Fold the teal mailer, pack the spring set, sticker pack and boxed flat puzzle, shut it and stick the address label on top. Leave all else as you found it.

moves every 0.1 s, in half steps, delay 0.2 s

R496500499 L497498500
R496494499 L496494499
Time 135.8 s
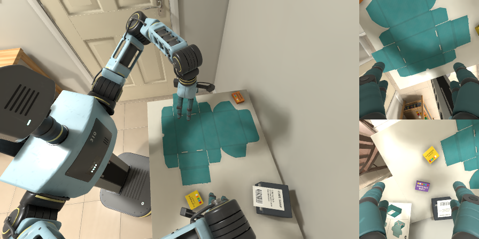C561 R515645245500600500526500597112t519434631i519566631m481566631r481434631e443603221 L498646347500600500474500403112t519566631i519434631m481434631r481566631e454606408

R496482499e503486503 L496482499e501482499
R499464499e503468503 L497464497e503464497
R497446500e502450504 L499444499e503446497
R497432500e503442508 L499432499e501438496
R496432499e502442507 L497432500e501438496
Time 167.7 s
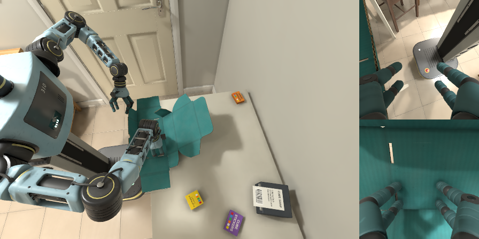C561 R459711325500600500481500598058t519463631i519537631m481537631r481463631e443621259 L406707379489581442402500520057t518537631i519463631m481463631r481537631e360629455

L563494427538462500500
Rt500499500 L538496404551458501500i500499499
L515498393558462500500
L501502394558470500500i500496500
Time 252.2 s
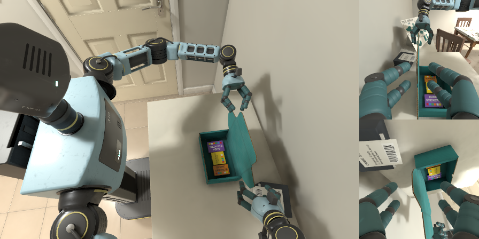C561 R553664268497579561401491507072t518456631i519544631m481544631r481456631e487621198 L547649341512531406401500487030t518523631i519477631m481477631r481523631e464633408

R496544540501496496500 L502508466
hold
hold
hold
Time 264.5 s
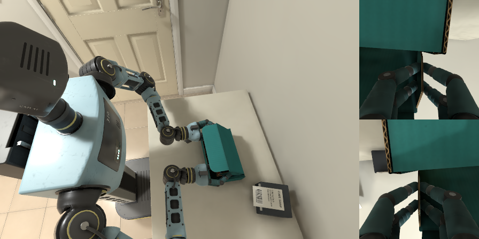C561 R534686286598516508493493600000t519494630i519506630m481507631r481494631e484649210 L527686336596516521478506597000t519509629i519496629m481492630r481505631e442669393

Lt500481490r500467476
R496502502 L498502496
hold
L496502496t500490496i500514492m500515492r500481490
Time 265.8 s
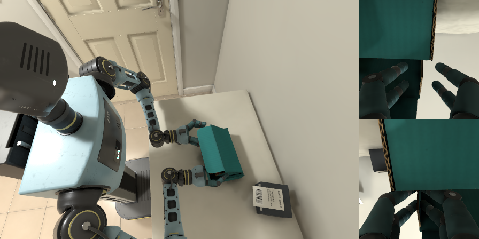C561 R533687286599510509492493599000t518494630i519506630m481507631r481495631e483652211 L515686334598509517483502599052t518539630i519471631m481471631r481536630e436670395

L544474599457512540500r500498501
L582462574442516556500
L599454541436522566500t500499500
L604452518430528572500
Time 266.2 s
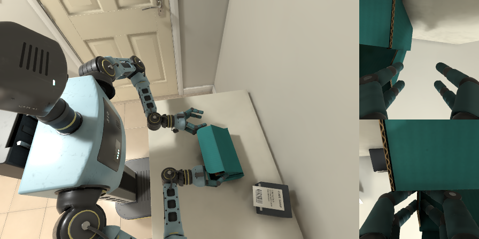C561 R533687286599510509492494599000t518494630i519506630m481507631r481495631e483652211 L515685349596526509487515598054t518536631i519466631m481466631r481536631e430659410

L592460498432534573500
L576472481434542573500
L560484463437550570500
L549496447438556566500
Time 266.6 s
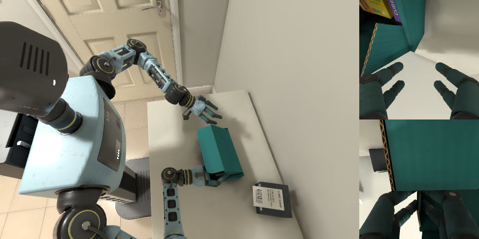C561 R533687286599510509492494599000t518494630i519506630m481507631r481495631e483652212 L531680352577560479489545588053t518535631i519466631m481465631r481536631e436643420

L543504439440560564500
L537512431441564563500
L526508437449556551500
L513504454464536532500
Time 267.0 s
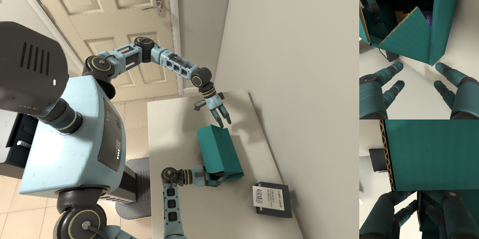C561 R533687286599510509492494599000t518494630i519506630m481507631r481495631e483652211 L538681344539569440490568572053t518535631i519465631m481465631r481536631e448638417

L502498477
hold
hold
hold
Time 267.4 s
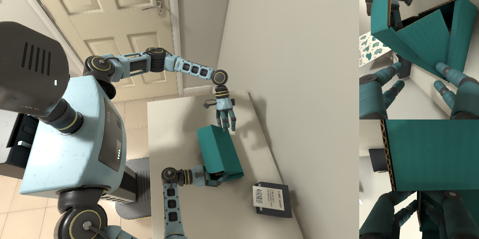C561 R533687286599510509492494599000t518494630i519506630m481507631r481495631e483652212 L541681337513560421490580560054t518536631i519465631m481465631r481536631e461643406

L494508497510496501500
L491518497519494504500
L491526497524494503500t501499500
L491528497521494504500
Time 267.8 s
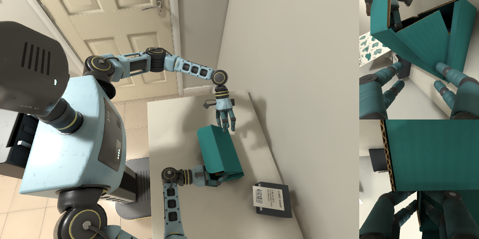C561 R533687286599509509492494599000t518494630i519506630m481507631r481495631e483652212 L540682337513562423489578561054t518535631i519465631m481465631r481536631e461643406

L496528499517496502500
L497528497511498502500
L499522499507500501500
Lt499502500
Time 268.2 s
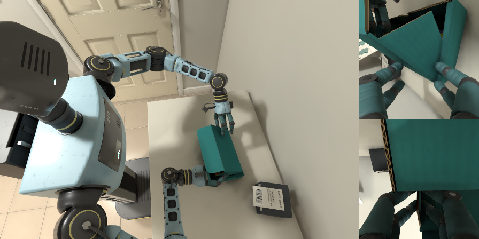C561 R533687286599509509492494599000t518494630i519506630m481507631r481495631e483652212 L539686337514571431486571569053t519535631i519465631m481465631r481535631e462641406

hold
R500500500 Lt499505501r500505501
Lt499507501i500504500r500506501
Li500505500r500507501
R499500499499496499500t500511495i500484491m500484492r500520488 Lt499508501r500508501
R494500497496486499500t500499500i500499500m500501500r500501500 Lt500509501i500506500r500509501
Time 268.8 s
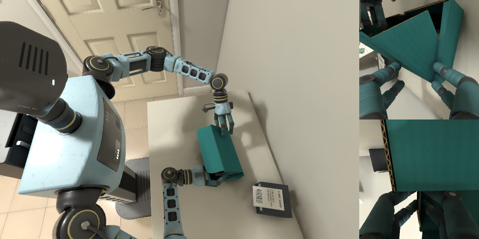C561 R533687286599509509492494599000t518494630i519506630m481507631r481495631e483652212 L539687337514572432485569571053t519531630i519462631m481465631r481531630e462641405

R490500496494482497500t500498500i500502500m500502500r500498500 Lt500510501i500506501r500510501
R486498495494484500500t500496500i500504500m500504500r500496500 Lt500511501i500506501r500511501
R467496491494490500500t500493500i500508500m500508500r500491499 Lr500511501
R437494485494494500500t500493500r500491499e488494478 Lt500511501i500506500r500511501
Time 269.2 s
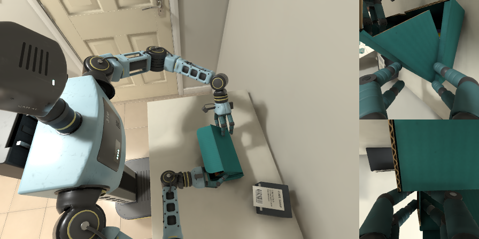C561 R532687286598509515485496599001t518490631i519508630m481510632r481492632e483650209 L539687337514573433485569571052t518532630i519464631m481465631r481532631e462641405

R412494497495494509500m500504500r500494500 Lt500511501r500511501
R397498525492496529500t500499500r500498500 Lt500512501r500512501
R400494560493496551500m500500499
R405484592494498568500e522532567 L497516497500500500500t500512501r500512500
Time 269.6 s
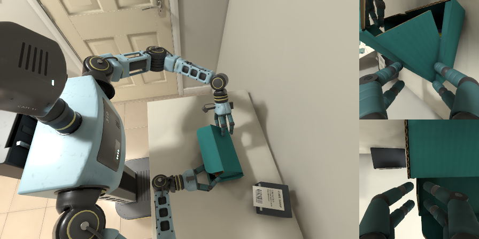C561 R522687285597512519481499598016t518483631i519515631m481516632r481484631e481649206 L539687337514573433486569571052t518533631i519465632m481465631r481533631e463641405

R412464609495496575500e531532592 Lt500512501r500512500
R417442614497494577500e536532613 Lr500513500
R431418605498492572500e534522619 Lt500513500
R455392592501492566500 Li500504499r500513500
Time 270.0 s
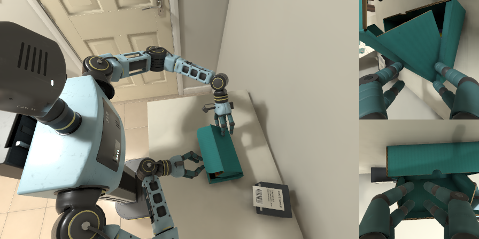C561 R506684299587546519481495598015t518484631i519516631m481516631r481484631e483654214 L539687337514573433485569571052t518534631i519466632m481465631r481534631e463641405

R493400584506492561500
R537438584516490559500 Lt500513501i500503499r500513500
R556476572520492549500
R545496545515494531500 Lt500514501r500514500
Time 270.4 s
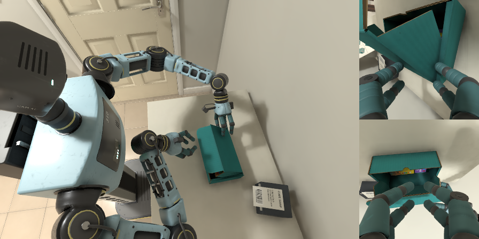C561 R500670314563574523481487597015t518484631i519516631m481516631r481484631e488656233 L539687337514573433485569571052t518534631i519466631m481465631r481534631e463641405

Li500502500
R507502504 Lt500514500
Lr500514500
Lt500515500
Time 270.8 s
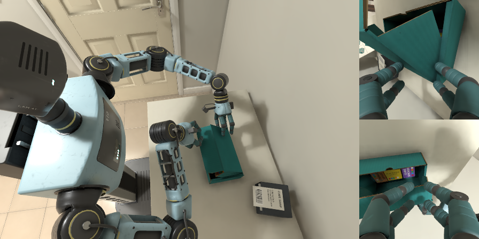C561 R506668322548582530481476595015t518484631i519516631m481516631r481484631e489657238 L539687337514573433485568571052t518534631i519466631m481465631r481534631e463641405

Lr500514500
Li500501500
R503502500
R504504501
hold
Lt500516499r500515499
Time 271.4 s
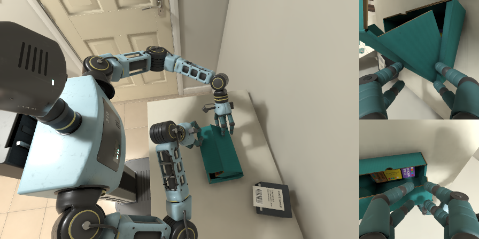C561 R506668322548582531481476595015t518484631i519516631m481516631r481484631e488657237 L539687337514573433485568571052t518534631i519466631m481465631r481535631e463641405

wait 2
Li500500501r500515500
R500502500
R499518501 L497518500503502500500t500515500
R499536501500502500500 L499518499507502501500i500499500
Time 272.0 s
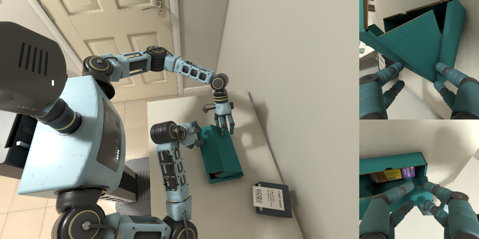C561 R506669322548582531481476595015t518484631i519516631m481516631r481484631e488657237 L539687336514573433485569571053t519535631i519466631m481465631r481535630e463641405

R499542501 Lr500514501
R501540501
R504536501 L497518500504502501500t500515501
R509536503 L499520499507502501500
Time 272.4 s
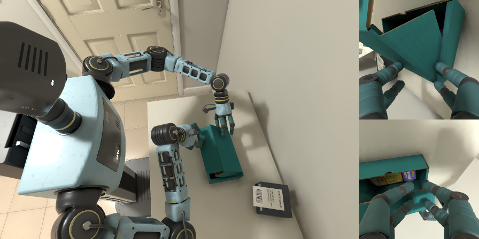C561 R506674322549582530482476595015t518484631i519516631m481516631r481484631e487658236 L540687336513575435485566573054t519535631i519465631m481465631r481535631e464640405

R511536502 L499520499509502503500
R511536502 L499522499511500502500i500499500
R511534502 L498522496513500504500
R513534504 L498522496516500504500
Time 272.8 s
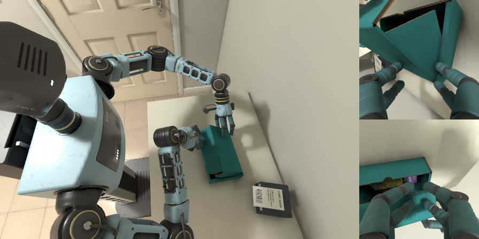C561 R507679322549582530482476595015t518484631i519516631m481516631r481485631e486659235 L540687336512577438485563576054t519535631i519465631m481465631r481535631e465640404

R511532502r500498501 L498522496519500504500
R509530503r500497501 L498524496521500504500r500513500
R504528501 L498524496524500503500
R501528501r500496502 L498526496526502505500
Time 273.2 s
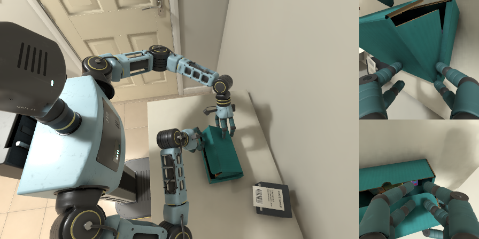C561 R509684323549582530482476595015t518484631i519516631m481516631r481486630e485660233 L540687335511583445484556582055t519535632i519464631m481465631r481536631e467638402

R499526501 L498526496527502506500t500515499i500501500
R497524500r500495502 L498526496527500506500
R497520500 L498526496526500505500t500509500m500501500r500503499e523486475
R496518499 L498524496524500503500t500496500i500511499m500510499r500488500
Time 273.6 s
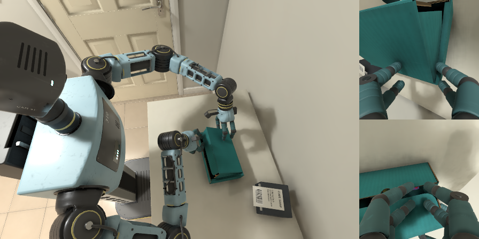C561 R509689323549582530482476595015t518484631i519516631m481516631r481485631e483662232 L540689334508590458483543589056t519535631i519463631m481465631r481546632e471635399

R496514499 L498516493523502502500t500479497i500524496m500521496r500475498
R494510497 L498514493523500502500t500484498i500517498m500512498r500485499
R497506497 L497510492517502502500t500491499i500512499m500502500r500495499
Rr500501499 Lt500493500i500512500m500499501r500497500
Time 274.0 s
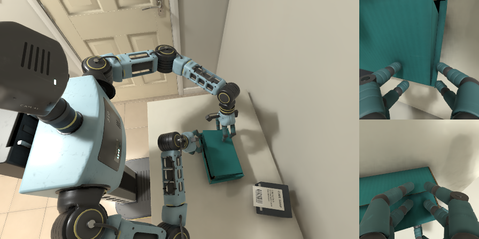C561 R508692323548582530482476595015t518484631i519516631m481516631r481481632e482663232 L540691335505595470481531593051t519532630i519465630m481478629r481535631e474633395

Rr500502499 Lt500492499i500513499m500501500r500496499
L497510497503500500500t500491499i500514499m500504499r500494499
Rr500502499 Lt500493499i500511499m500501500r500498500
Rr500503499 Lt500495500i500509500m500497501r500502501
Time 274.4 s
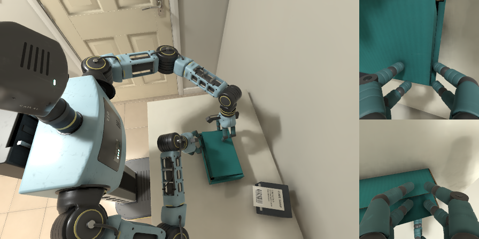C561 R508693323548582530482476595015t518484631i519516631m481516631r481481632e482663231 L540691334504597475482526595048t518531631i519467630m481479629r481531630e476632393

R490498490497500497500t500490500i500510500m500510500r500492499 L497508494504502498500t500496500i500508500m500496501
R469496474491502489500r500490499 L500506492507502501500t500499500i500504500m500492501r500503500
R460496443479496478500r500489500 L501502490508502500500t500504500i500499500m500488501r500505500
R469496408463480463500i500504500r500496500 L501494490508502500500t500505500i500496500m500487501
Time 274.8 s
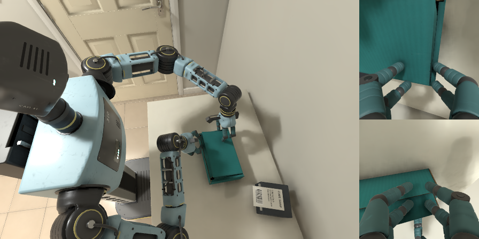C561 R507693322549582529482477596025t518479631i519520631m481520631r481479631e482663231 L540691334504597475482525595047t518531631i519467631m481478630r481531631e476632393

R490496379448464454500r500500501 L493486488510500498500t500505500i500495501r500505501
R508494362436452448500r500501500 L478476474515500495500t500504500
R518496355428450446500r500501500 L463470463522500494500t500502500r500501500
R525496356419456443500 L452470455528500491500
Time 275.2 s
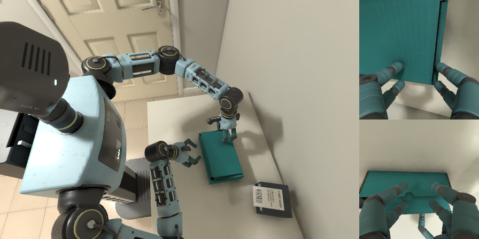C561 R503692307562576520468501595035t518474631i519526631m481526631r481473631e482661224 L540690333504598480482520596055t518536631i519464631m481465631r481536631e478631391

R538498363416460443500e496430414 L450476453529498489500t500499500
R558498376419458449500e492420418 L453484456527498489500
R586502397419460457500 L461494466521498492500
R612504424420470463500 L471510478
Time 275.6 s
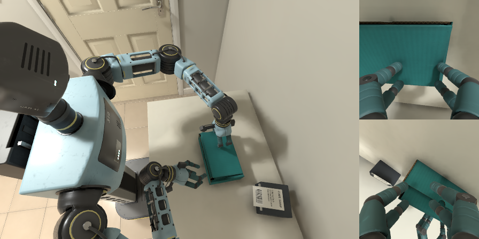C561 R509691285580559509454551573035t518474631i519526631m481526631r481473631e482650208 L533686326509599495483506598058t518537631i519463631m481464631r481536631e479628389

R631508451418484464500 L481524491
R642508471418494464500 L486534498
R648512480427500467500 L490534502
R649514484444502472500m500501501e544496558 L493532502
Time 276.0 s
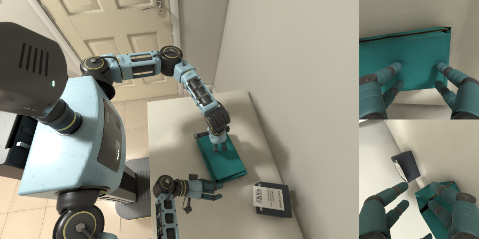C561 R527692272591542500460585533035t518474631i519526631m481525630r481473631e482640201 L529687322512599502482500598057t518537631i519463631m481464631r481536631e481627385

R625514486464502483500 L494528500i500501500
R579508492481502491500 L494524500
R534502496 L494518500
L494514500
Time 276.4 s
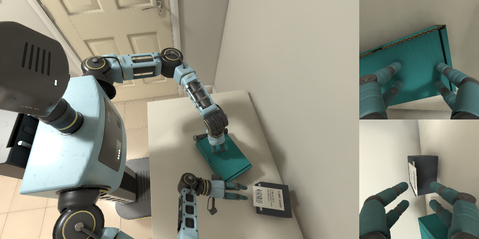C561 R551694269596527489474596505035t518474631i519526631m481526631r481473631e489640209 L528692322512599502482500598057t518537631i519463631m481464631r481536631e480629385

L494506500
L494490500
L499468501t501500501
L509438503e506468503
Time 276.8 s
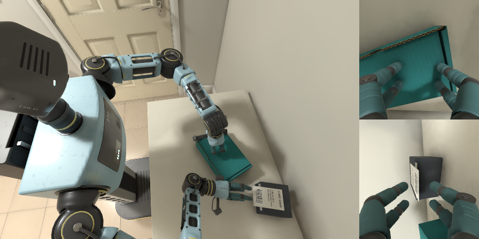C561 R553694268596526488474597503035t518474631i519526631m481527631r481473631e490640211 L528693322512599503482499598057t518537631i519463631m481464631r481536631e481630385

L513430504
R497498500 L509448503
hold
hold
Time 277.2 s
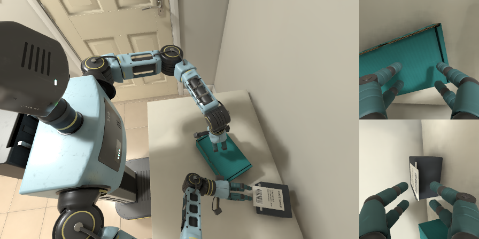C561 R553694268596526488474597503035t518474631i519526631m481527631r481473631e490640211 L529684322512599502482500598057t519537631i519464631m481464631r481536631e481626386

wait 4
R497498500
R496496502
hold
hold
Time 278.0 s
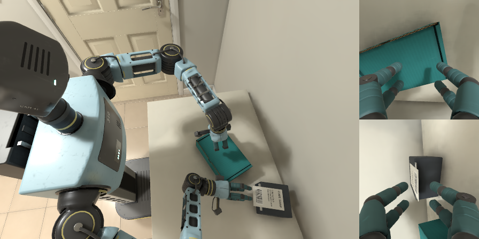C561 R553694268596526488474597503035t518474631i519526631m481527631r481473631e490640211 L529683322512599502482500598057t519537631i519464631m481464631r481536631e481625386

L499498501
hold
hold
R517504491t500505500i500496500m500494500r500505500 L502500504500510500500t500495500i500505500m500505500r500495500
R535508483 L502500507501520501500
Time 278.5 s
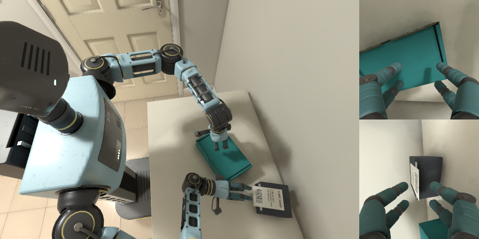C561 R553694269596526488474597503035t518474631i519526631m481527631r481473631e490640211 L530683323512599502482500598057t519537631i519464631m481464631r481536631e481625386

R546510480t500505500i500496500m500494500r500505500 L505500510501528501500t500495499i500505500m500505500r500495500
R543510486t500505500i500496500m500494500r500505500 L505498510502530504500t500495500i500505500m500505500r500495500
R534506493t500505500i500496500m500494500r500505500 L506498511502530504500t500495500i500505500m500505500r500495500
R521502498t500505500i500496500m500494500r500505500 L506498511502530504500t500495500i500505500m500505500r500495500
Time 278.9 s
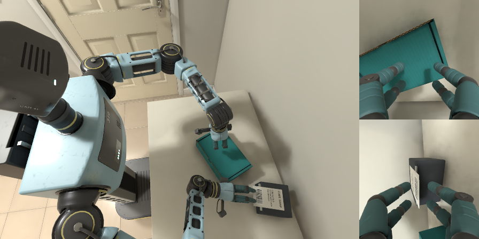C561 R558695266596526488474597503026t518480631i519522631m481521631r481478631e490639211 L530683323511599502493499600047t519531631i519468631m481468631r481532631e481624386

R511498500t500505500i500496500m500494500r500505500 L506498511501530501500t500495500i500505500m500505500r500495500
Rt500505500i500496500m500494500r500505500 L505498510501530501500t500495500i500505500m500505500r500495500
Rt500505500i500496501m500494500r500505500 L503498511501530501500t500495500i500505500m500505500r500495500
Rt500505500i500496501m500494500r500505500 L505498513500530503500t500495500i500505500m500505500r500495500
